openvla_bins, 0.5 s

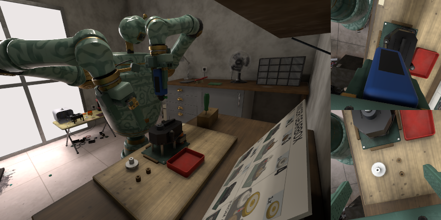R -112 30 465, 27 80 54, 76 16 -62, 110. L -21 -103 633, 5 95 32, 76 17 -63, 42. Base. Camera 390, -6 -95 -31

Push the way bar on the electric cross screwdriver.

128 128 128 128 128 128 255 128 136 131 128 128 128 74 128 128 128
